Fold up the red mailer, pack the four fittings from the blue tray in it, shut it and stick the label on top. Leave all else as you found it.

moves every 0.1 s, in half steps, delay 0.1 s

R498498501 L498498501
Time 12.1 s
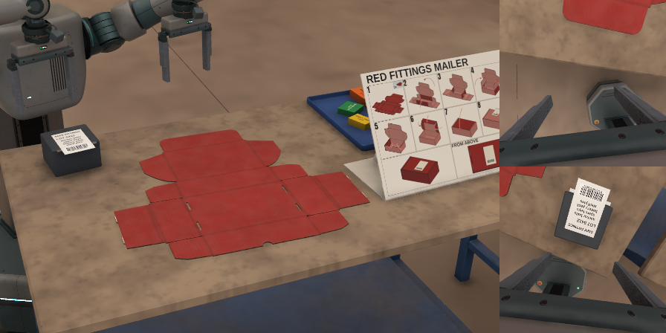C529 R374688676500600500423500436128e293635653 L456694744500600500423500436128e479641825

B501502499
B504508497
B508517493
B512526490
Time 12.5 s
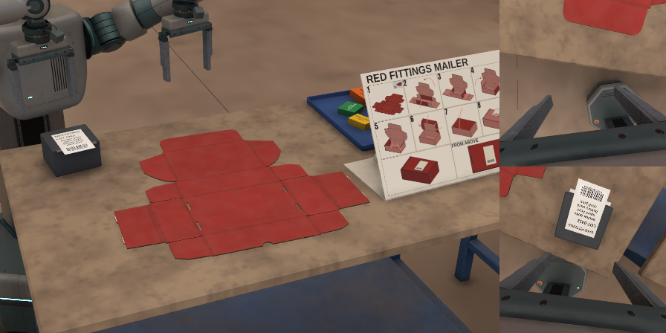C529 R375688676500600500423500436128e294635654 L457693744500600500423500436128e480641824

B516533487
B520540484
B524547481
B527553478
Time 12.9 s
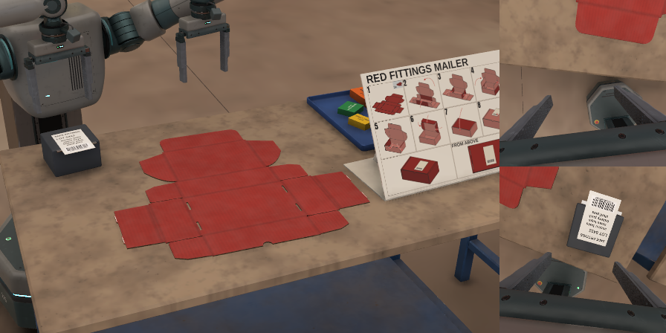C529 R386688678500600500420500439128e303635658 L471694742500600500420500440128e495641822

B529558476
B530561475
B532564474
B533566473
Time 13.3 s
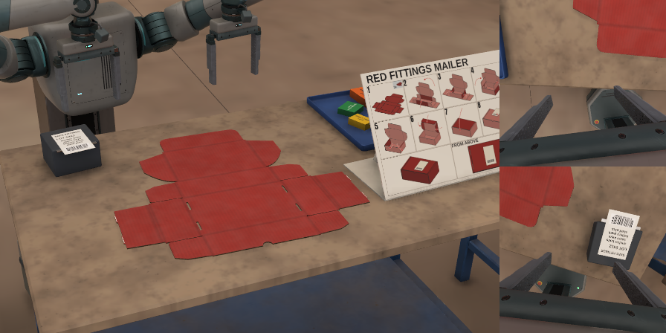C529 R404688680500600500416500445128e319635666 L493694738500600500416500445128e521641816

B534567473
B533566474
B532564474
B530561475
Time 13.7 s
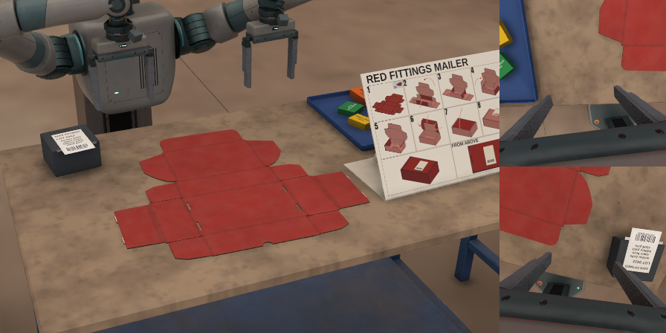C529 R425688681500600500412500452128e339635673 L518694732500600500412500452128e552641808

B529557476
B526552479
B523546481
B519540484
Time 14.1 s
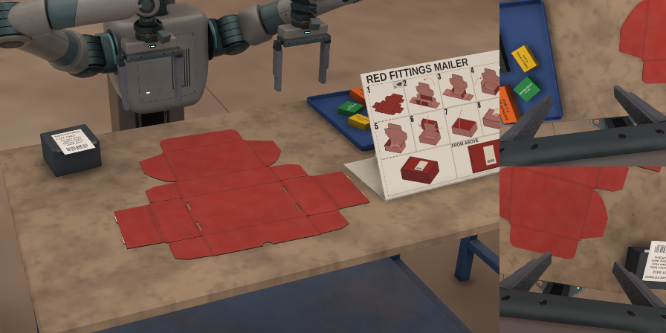C529 R442688681500600500409500457128e356635679 L538694725500600500409500458128e578641798

B516532487
B512525490
B508516493
B504508496
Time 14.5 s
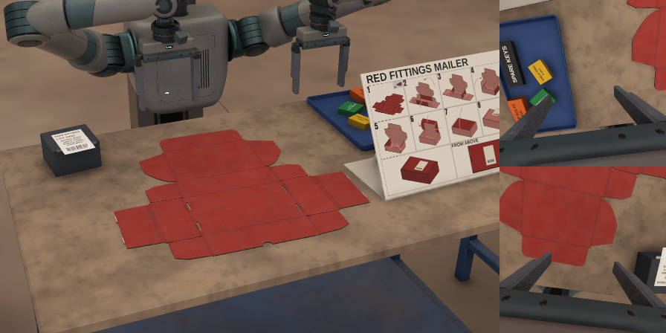C529 R451688680500600500408500461128e366635681 L549694721500600500408500461128e593641792

hold
hold
hold
hold
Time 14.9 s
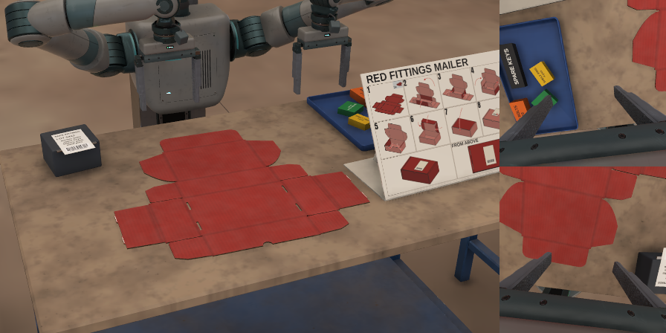C529 R451688680500600500408500461128e368635681 L549694721500600500408500461128e595641791

R492518453493502497500 L495514451493502497500
R480536406487502494482 L487526402487502494483
R470552367480504491500e461550484 L480538361480502491500
R467556355479502490460e463550486 L479542348477502491461
